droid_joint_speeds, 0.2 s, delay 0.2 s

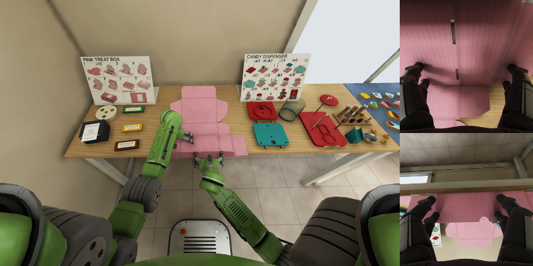R joints -41 -49 55 91 -10 -75 -23, 435 -41 901, 71 1 -71, -1 100 1, 114, tips 18 -65 147, 18 65 147, -18 65 147, -18 -65 147. L joints -10 -7 62 41 28 -101 -48, 569 126 863, 21 1 -98, -1 100 1, 126, tips 19 83 141, 18 -84 140, -18 -83 142, -18 83 141. Torso joints 764. Base. Head 0 55. Camera 101 0 1601, 58 0 -82, 0 -100 0

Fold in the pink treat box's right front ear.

[0.32, -0.04, 0.17, -0.10, 0.71, -0.27, -0.83, 0.00, 0.000, -0.059, -0.035, 0.000, 0.054, -0.039, 0.000, 0.046, -0.036, 0.000, -0.056, -0.039, 0.00, 0.00, 0.00, 0.00, 0.00, 0.00, 0.00, 0.00, 0.000, 0.000, 0.000, 0.000, 0.000, 0.000, 0.000, 0.000, 0.000, 0.000, 0.000, 0.000, 0.000, 0.000, 0.000, 0.00, 0.00, 0.00]
